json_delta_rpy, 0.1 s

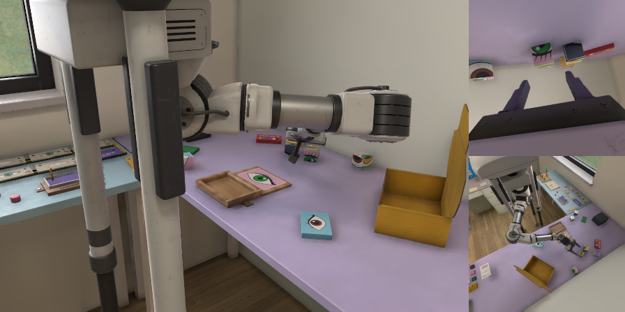R 824 212 83, 73 46 -50, -53 85 0, 72. Base. Camera -103 -607 521, 56 74 -38, 80 -60 1

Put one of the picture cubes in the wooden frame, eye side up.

{"arm": {"position": {"x": 1.9, "y": 1.0, "z": -5.2}}}
